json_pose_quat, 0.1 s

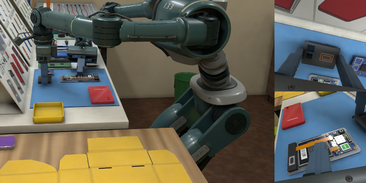R 417 -8 22, 15 89 -43, 99 -16 1, 0. L 542 34 20, -1 0 -100, 0 -100 0, 64. Base. Camera 507 1454 487, -19 -92 -34, -98 19 5
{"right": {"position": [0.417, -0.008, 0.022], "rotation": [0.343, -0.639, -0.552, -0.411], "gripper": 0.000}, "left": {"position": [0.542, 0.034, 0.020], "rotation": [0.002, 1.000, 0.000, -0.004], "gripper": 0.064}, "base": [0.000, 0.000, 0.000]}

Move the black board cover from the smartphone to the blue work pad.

{"right": {"position": [0.416, -0.010, 0.008], "rotation": [0.339, -0.647, -0.557, -0.395]}, "left": {"position": [0.543, 0.034, 0.014], "rotation": [0.002, 1.000, 0.000, -0.003], "gripper": 0.057}}
